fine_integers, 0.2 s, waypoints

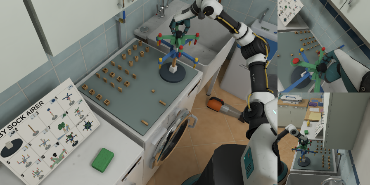R 386 -615 1162, 0 0 -100, 99 -12 0, 26, tips 14 26 124, 25 67 125, 6 67 125, -10 41 57, -21 41 52. Base. Camera 463 367 1901, 8 -61 -79, -99 -13 0
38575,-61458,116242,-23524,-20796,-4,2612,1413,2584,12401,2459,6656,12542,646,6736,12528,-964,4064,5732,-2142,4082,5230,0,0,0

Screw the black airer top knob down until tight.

38532,-61429,116237,-23451,-20848,11,1138,1659,3774,12147,2332,5968,12381,632,6056,12329,-971,4079,5693,-2138,4182,5047,3,-3,0
